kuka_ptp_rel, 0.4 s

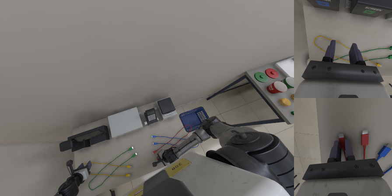R joints 5 31 -100 100 -1 -45 3, 15 -42 19, -4 40 -92, 99 11 0, 15. L joints 21 79 -92 111 -12 -28 90, 240 432 130, 41 -9 -91, -21 -98 0, 40. Torso joints 652. Camera 209 -26 925, 32 -17 -93, -47 -88 0

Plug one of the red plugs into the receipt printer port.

R: PTP_REL {A1 0.61, A2 1.22, A3 -0.63, A4 4.11, A5 -0.31, A6 -2.89, A7 1.03}
R: GRIP(0.2)
L: PTP_REL {A1 -0.01, A2 -0.13, A3 0.01, A4 -0.13, A5 -0.04, A6 0.01, A7 0.04}
